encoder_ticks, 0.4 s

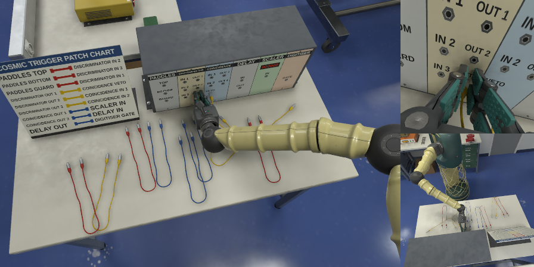R joints 104 42 45 84 19 56 118, 1015 -472 98, 82 -46 -34, -49 -87 0, 10. Torso joints 680. Camera 594 -68 989, 31 -31 -90, -67 -74 2
3228,2530,2556,3005,2261,2686,3395,10,680

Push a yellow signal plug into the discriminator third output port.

3228,2531,2556,3006,2261,2686,3395,26,680
